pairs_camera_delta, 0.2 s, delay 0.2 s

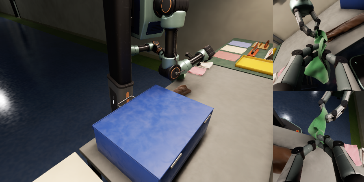R 356 -174 1214, -40 30 86, 44 -76 47, 0, tips 0 -5 146, 12 4 148, -12 4 147. L 294 -214 1279, 60 72 -36, -78 62 -5, 0, tips 0 10 146, 12 -5 147, -12 -4 148. Base. Camera 1458, 0 -84 -54

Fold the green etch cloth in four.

R: position x=-19 y=-21 z=-5 rotation rx=-1.4 ry=+4.5 rz=+14.1 thumb thumb_x=+0 thumb_y=+17 thumb_z=-8 index index_x=+0 index_y=-15 index_z=-7 middle middle_x=+0 middle_y=-13 middle_z=-6 | L: position x=-14 y=-23 z=-3 rotation rx=-3.7 ry=-7.9 rz=+6.7 thumb thumb_x=+0 thumb_y=-18 thumb_z=-9 index index_x=+0 index_y=+13 index_z=-6 middle middle_x=+0 middle_y=+15 middle_z=-7 | base forward=+0 left=+0 turn_left=+0.0
